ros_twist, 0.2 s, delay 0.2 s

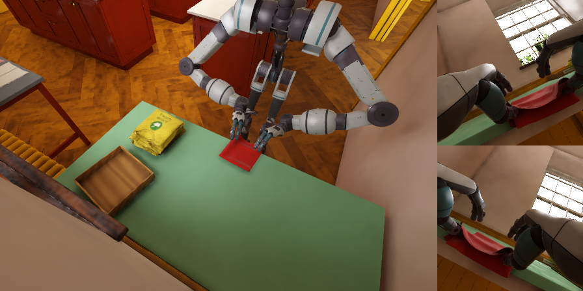R 542 12 34, 81 24 -53, 54 6 84, 50, tips 22 25 153, 30 95 155, 5 97 155. L 544 150 37, 81 -23 -54, -54 6 -84, 46, tips 22 -30 152, 30 -98 155, 5 -95 155. Base. Camera 1228 254 974, -51 -26 -82, -49 87 2

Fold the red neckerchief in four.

right_twist: {linear: {x: -0.031, y: 0.001, z: 0.013}, angular: {x: 0.01, y: -0.11, z: 0.00}}
right_gripper: {position: 0.065}
right_thumb: {thumb_x: 0.004, thumb_y: 0.026, thumb_z: 0.003}
right_index: {index_x: 0.000, index_y: 0.000, index_z: 0.000}
right_middle: {middle_x: 0.000, middle_y: 0.000, middle_z: 0.000}
left_twist: {linear: {x: -0.029, y: 0.000, z: 0.010}, angular: {x: 0.01, y: -0.10, z: 0.00}}
left_gripper: {position: 0.067}
left_thumb: {thumb_x: -0.002, thumb_y: -0.039, thumb_z: 0.005}
left_index: {index_x: 0.000, index_y: 0.000, index_z: 0.000}
left_middle: {middle_x: 0.000, middle_y: 0.000, middle_z: 0.000}
cmd_vel: {linear: {x: 0.000, y: 0.000}, angular: {z: 0.00}}
